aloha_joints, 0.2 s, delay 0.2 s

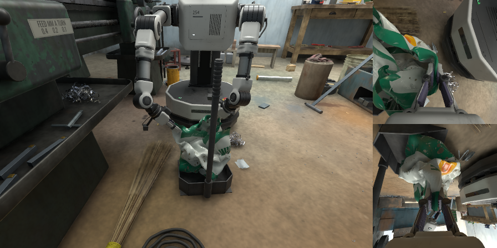R joints 87 0 59 46 -57 -148, 566 -119 258, -25 61 -75, -93 -38 1, 11. L joints 93 -11 73 42 -55 51, 470 55 273, -48 -45 -75, -87 34 35, 3. Torso joints 222. Camera 1303 -1 733, -85 -8 -52, -10 100 0
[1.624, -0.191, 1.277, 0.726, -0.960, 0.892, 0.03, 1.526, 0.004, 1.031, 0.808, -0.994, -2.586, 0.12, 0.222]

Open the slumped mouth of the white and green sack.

[1.633, -0.187, 1.292, 0.719, -0.960, 0.888, 0.00, 1.526, 0.020, 1.006, 0.784, -1.012, -2.570, 0.00, 0.222]
